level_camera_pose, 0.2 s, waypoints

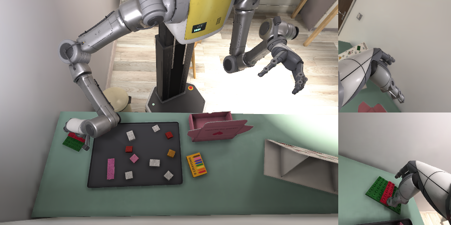R -412 884 316, -26 97 2, -91 -25 33, 47, tips 12 11 136, 16 101 137, 7 47 81, -11 43 71. L 399 502 387, -54 20 -82, -82 10 56, 104, tips 9 10 133, 25 -112 135, 6 -113 135, -11 -113 131. Base. Camera 943, 4 89 45, 100 -5 0
R397721329474597502409475533047t500500500i500500500m500500500r500500500 L600626347446520418418510556104t500500500i500500500m500500500r500500500 B500500500

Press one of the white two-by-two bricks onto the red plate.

R397721329474597502409475533072t497480498i500512497m500499500
